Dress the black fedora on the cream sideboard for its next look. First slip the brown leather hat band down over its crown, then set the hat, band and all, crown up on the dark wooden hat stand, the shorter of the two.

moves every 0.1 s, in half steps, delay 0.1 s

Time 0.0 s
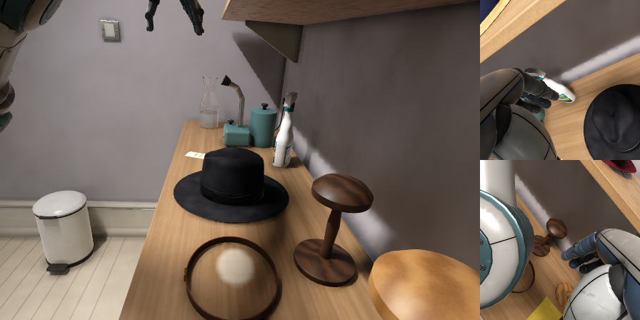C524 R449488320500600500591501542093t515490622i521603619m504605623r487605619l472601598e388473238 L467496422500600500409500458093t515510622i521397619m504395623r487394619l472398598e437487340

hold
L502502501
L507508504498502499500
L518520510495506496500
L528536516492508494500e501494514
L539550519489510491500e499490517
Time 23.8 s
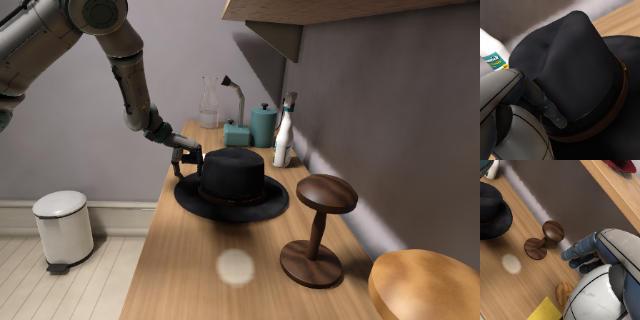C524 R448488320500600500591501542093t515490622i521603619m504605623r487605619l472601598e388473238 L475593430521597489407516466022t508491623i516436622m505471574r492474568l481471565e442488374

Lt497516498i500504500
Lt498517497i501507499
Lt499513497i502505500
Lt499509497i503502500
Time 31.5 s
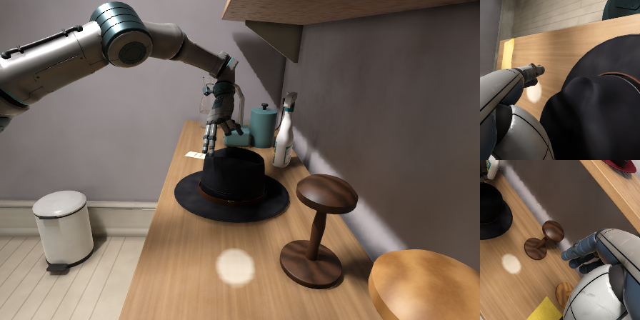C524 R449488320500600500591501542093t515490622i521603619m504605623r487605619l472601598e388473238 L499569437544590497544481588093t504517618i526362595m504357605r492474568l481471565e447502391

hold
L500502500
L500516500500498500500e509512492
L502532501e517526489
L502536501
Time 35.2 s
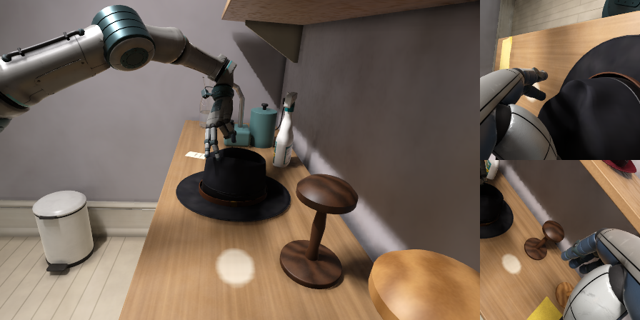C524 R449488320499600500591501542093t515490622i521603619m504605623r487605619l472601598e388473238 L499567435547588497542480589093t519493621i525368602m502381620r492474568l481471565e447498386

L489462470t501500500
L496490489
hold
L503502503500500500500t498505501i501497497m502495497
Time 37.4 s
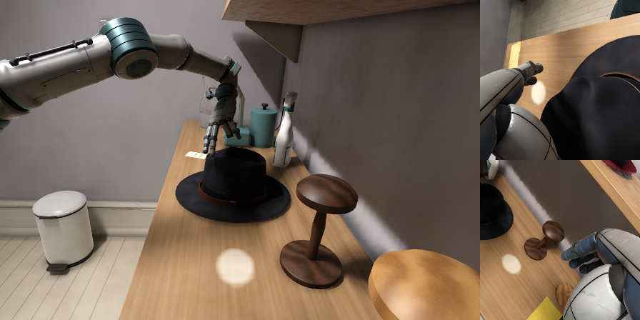C524 R449489320500600500591501542093t515490622i521603619m504605623r487605619l472601598e388473238 L501572437541591491546488588093t518519618i526360592m504356603r492474568l481471565e449507392

L500542500
L498540499
L500538500
L500534500
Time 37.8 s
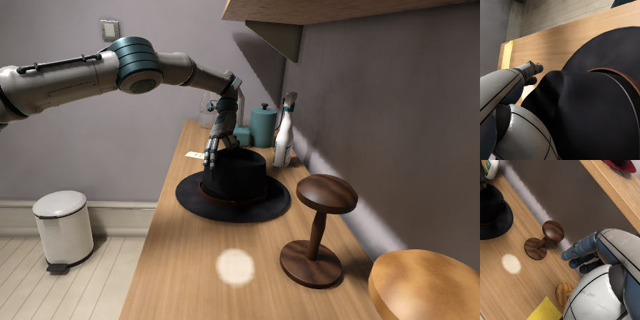C524 R448488320500600500591500542093t515490622i521603619m504605623r487605619l472601598e388473238 L501581437541591490547488588093t518519618i526360592m504356603r492474568l481471565e452515394

L500520500
hold
Li502502502
Li502502503
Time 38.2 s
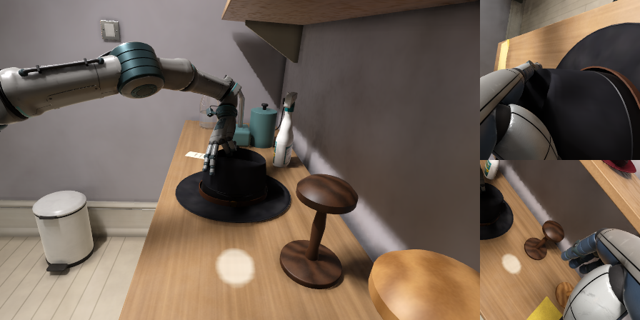C524 R448488320500600500591500542093t515490622i521603619m504605623r487605619l472601598e388473238 L501585437541591490546488588093t518519618i526359591m504356603r492474568l481471565e452517394

Lt499498501i502502503m500508507
Lt498494502m500515511
Lt497488504i501503504m499515511
Lt497484502i500500499m499516509
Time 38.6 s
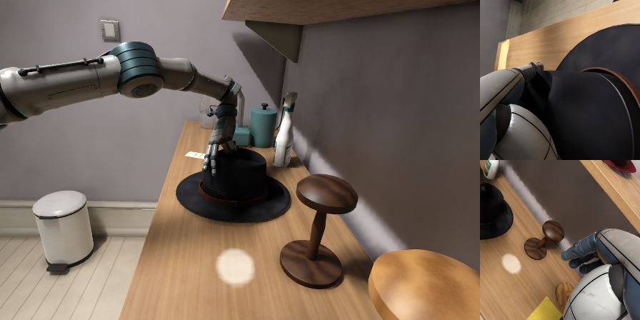C524 R448488320500600500591500542093t515490622i521603619m504605623r487605619l472601598e388473238 L501584437541591490546488588093t517515620i528360593m504367612r492474568l481471565e452517394

Lt495485502i500496494m499516508
Lt492483501i499496494m499516508
Lt489483501i499496494
Lt488483500i499500499m501517508
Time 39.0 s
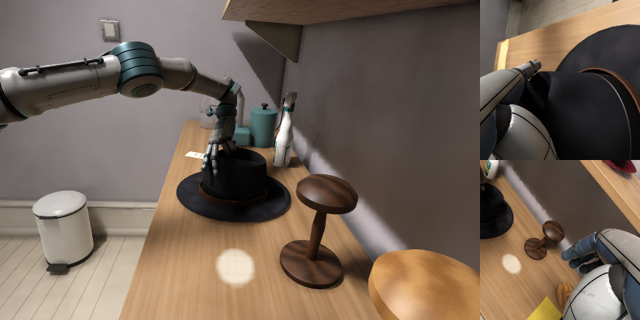C524 R448488320500600500591500542093t515490622i521603619m504605623r487605619l472601598e388473238 L500585438541591491546488588093t514510621i527356588m502369613r492474568l481471565e452517394

Li500503504
Lt494485500i500504506m501518509
hold
hold
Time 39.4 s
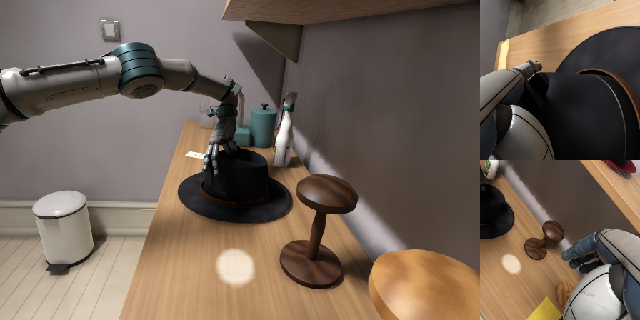C524 R449488320500600500591501542093t515490622i521603619m504605623r487605619l472601598e388473238 L501585437541591490546489588093t507508621i527359591m502368612r492474568l481471565e452517394

L500498500
L500494500
L500490500
L500486500
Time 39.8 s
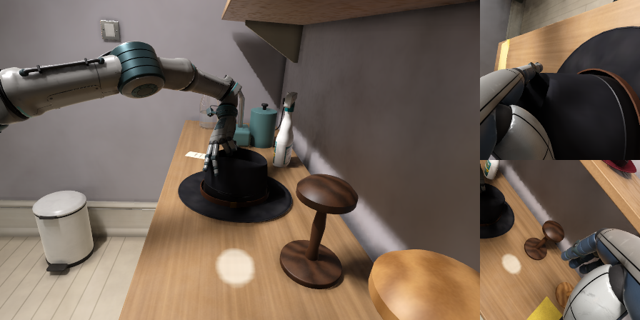C524 R449488320499600500591501542093t515490622i521603619m504605623r487605619l472601598e388473238 L501584437541591490546488588093t507507621i527359592m503370614r492474568l481471565e452517394

L500482500
L500480500
L500480500
L500480500
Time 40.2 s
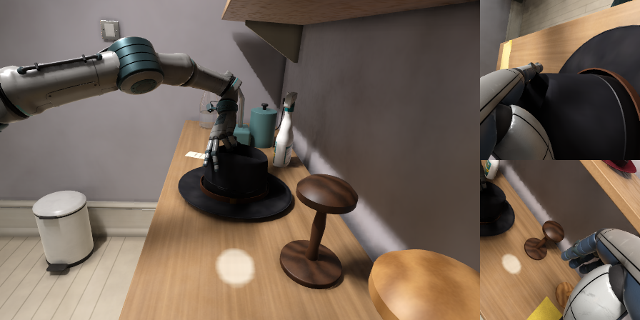C524 R449488320500600500591501542093t515490622i521603619m504605623r487605619l472601598e388473238 L501581437541591491546488588093t506506621i527359592m503371614r492474568l481471565e452515394

L500482500
L500484500
L500490500
hold
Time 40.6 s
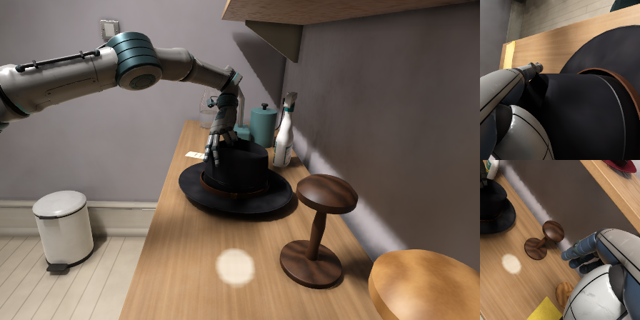C524 R449488320500600500591501542093t515490622i521603619m504605623r487605619l472601598e388473238 L501577438541591491546488588093t506505621i527359592m503371615r492474568l481471565e451513394

hold
L498480499
L497458495498500499500
L491444482497498495500
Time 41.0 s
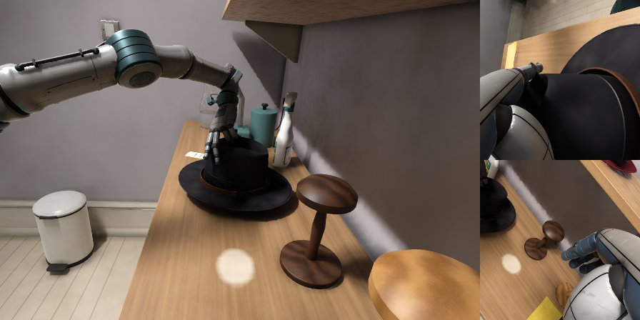C524 R449488320499600500591501542093t515490622i521603619m504605623r487605619l472601598e388473238 L501574437541591490546488588093t506505621i527360592m503372615r492474568l481471565e451512394

L485440469496496492500
L479440456495494488500
L477442447494492485500e486438436
L474444444494492485500t505491501e482442435
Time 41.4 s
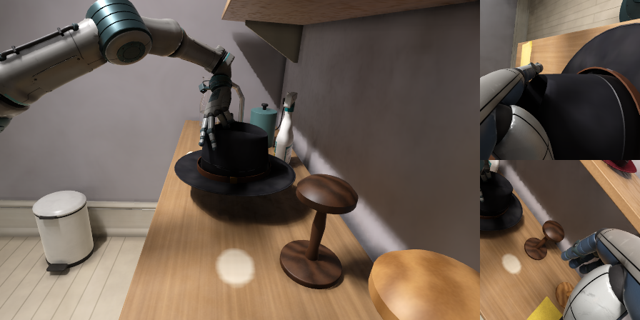C524 R449488320499600500591501542093t515490622i521603619m504605623r487605619l472601598e388473238 L498561430549587490542487590093t506504621i527360592m503373616r492474568l481471565e448500386

L474442444492492485500t509490501m500514506e475444440
L474442444492494485500t510489501m500514506
L474442444493494484500t504489501m500514506
L475444445493492484500t495489500i501497496m501514506
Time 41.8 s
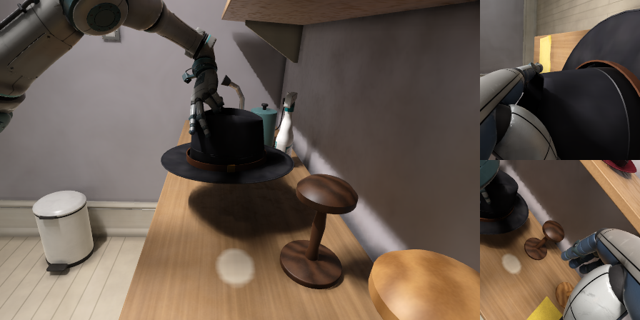C524 R449488320499600500591501542093t515490622i521603619m504605623r487605619l472601598e388473238 L492548417559580489535487593093t517504622i526359592m504375616r492474568l481471565e443488372

L477446447492494485500t488488499i501496494e450452457
L480454452492496488500e450458466
L483464465495496490500
L491480482
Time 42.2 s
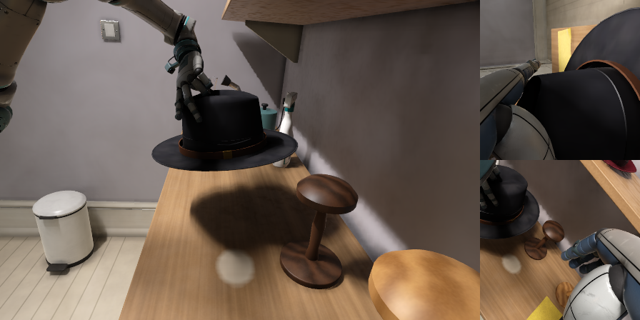C524 R448488320499600500591501542093t515490622i521603619m504605623r487605619l472601598e388473238 L487536406569572489528487595093t509502622i527356586m505375617r492474568l481471565e431477359

hold
hold
hold
L517500486498500499500
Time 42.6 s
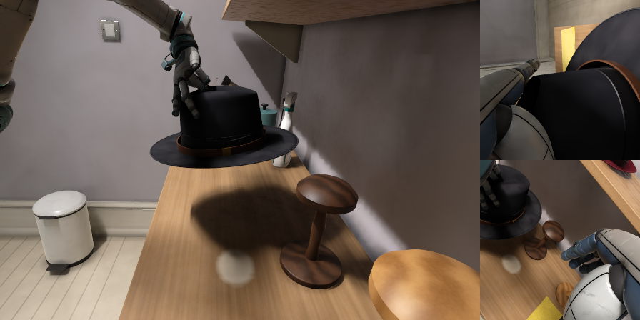C524 R449488320499600500591501542093t515490622i521603619m504605623r487605619l472601598e388473238 L487536405569572489528488595093t508501622i527355586m505375617r492474568l481471565e431476359

L536498470
L550498459500500497500
L558498452
L560498451500500497500e525532464
